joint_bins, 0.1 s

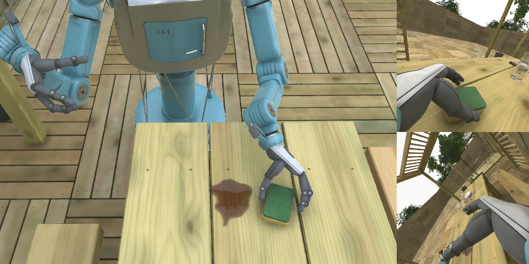R joints 50 18 26 125 72 -88 79, 547 -239 1046, 21 98 1, 97 -21 -14, 96, tips 15 -12 123, 21 106 124, 4 106 125. L joints 53 13 -27 89 -16 -66 112, 758 202 779, 75 -36 -56, -44 -90 0, 82, tips 15 2 124, 21 -95 125, 4 -95 125. Torso joints 123. Camera 1098 -49 1559, -59 8 -80, 13 99 0

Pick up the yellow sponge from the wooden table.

128 128 128 128 128 128 128 255 128 128 128 128 128 128 128 128 128 128 127 128 125 127 131 129 219 128 128 128 128 128 128 128 128 128 128
